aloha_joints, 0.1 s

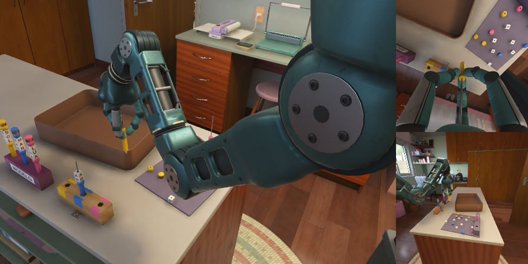R joints 39 36 100 15 -99 163, 484 -296 191, 0 0 -100, -96 26 0, 7, tips 0 -12 152, 11 6 151, -10 6 152. Torso joints 673. Base. Camera 158 244 614, 20 -80 -56, -96 -28 6
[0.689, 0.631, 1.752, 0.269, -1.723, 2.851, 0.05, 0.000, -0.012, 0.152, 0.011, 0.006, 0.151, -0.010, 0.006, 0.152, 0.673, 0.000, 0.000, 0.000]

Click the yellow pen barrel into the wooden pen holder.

[0.588, 0.667, 1.657, 0.279, -1.670, 2.821, 0.00, 0.000, -0.002, 0.147, -0.001, -0.002, 0.144, 0.003, -0.003, 0.144, 0.673, 0.000, 0.000, 0.000]
